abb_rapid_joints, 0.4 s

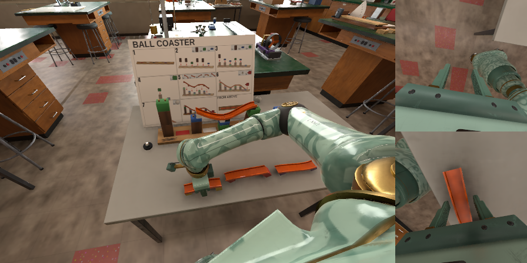R joints 71 41 -93 121 98 -110 49, 352 -173 796, -5 -13 -99, 93 -36 0, 55. L joints 83 74 -73 125 125 -114 62, 396 334 961, 1 -1 -100, -43 -90 0, 50. Torso joints 295. Base. Head -29 46. Camera 153 -39 1331, 60 -34 -72, -49 -87 0
T_ROB_R: MoveAbsJ [70.7,41.0,-93.1,121.0,98.1,-110.4,49.0], vmax, fine, tool0;
T_ROB_R: g_MoveTo 55.4;
T_ROB_L: MoveAbsJ [82.9,74.4,-72.8,124.7,124.8,-114.0,61.9], vmax, fine, tool0;
T_ROB_L: g_MoveTo 50.5;
Set_torso [295.3];
Set_base [0.0,0.0,0.0];
Set_head [-29.4,46.2];

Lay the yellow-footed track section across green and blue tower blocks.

T_ROB_R: MoveAbsJ [70.8,40.9,-93.1,121.1,98.3,-110.5,49.2], vmax, fine, tool0;
T_ROB_R: g_MoveTo 19.4;
Set_base [-0.1,0.2,0.0];
